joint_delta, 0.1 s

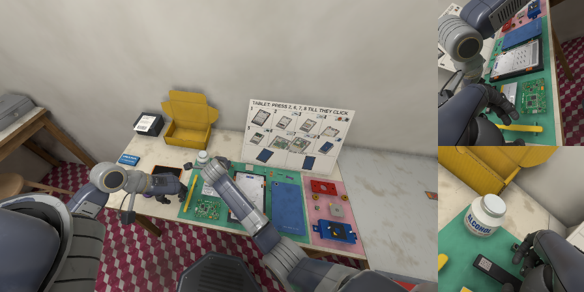R joints -36 25 -13 71 -23 -72 53, 481 91 25, 0 0 -100, 100 -1 0, 17, tips 17 24 107, 17 69 108, 6 43 74, -10 40 66, -21 39 60. L joints -67 -47 69 125 70 -74 -45, 298 209 123, 0 -1 -100, -50 87 0, 27, tips 15 -26 124, 24 -68 126, 7 -67 125, -10 -40 66, -21 -39 60. Torso joints 644. Base. Camera 107 15 696, 62 11 -78, 18 -98 0

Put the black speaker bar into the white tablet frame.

R499497499485497516509501t500500500i500499500m500500500r500500500l500500500 Lt500501500i500500500m500500500r500500500l500500499 B500500500
